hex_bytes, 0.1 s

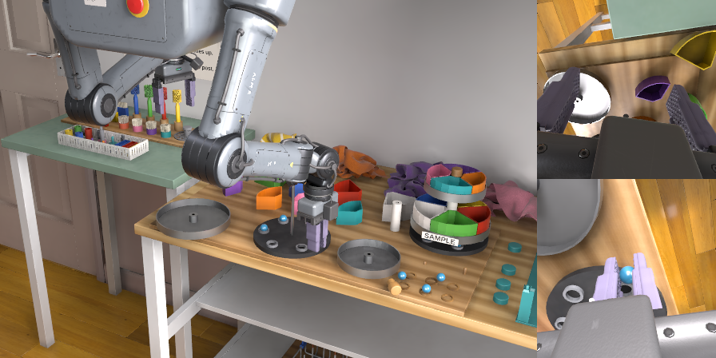R 118 767 1349, 1 100 0, -64 1 -77, 16. L -256 572 1778, 0 100 0, 73 1 69, 94. Base. Camera 830, 0 41 91, 100 -1 0

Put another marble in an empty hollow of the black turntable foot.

6CC83B80D808805825FF1800800800800800800000800800800
